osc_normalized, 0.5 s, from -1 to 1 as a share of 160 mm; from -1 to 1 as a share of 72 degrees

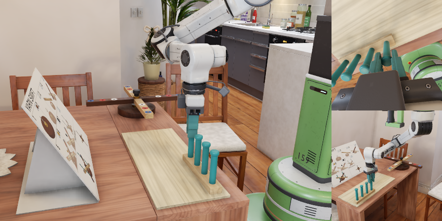R 633 158 110, 0 0 -100, -32 -95 0, 22. Base. Camera 1037 975 485, -34 -88 -32, -93 36 2

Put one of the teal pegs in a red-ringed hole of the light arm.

[0.011, -0.061, 0.282, 0.000, 0.000, 0.000, 0.71, 0.000, 0.000, 0.000]
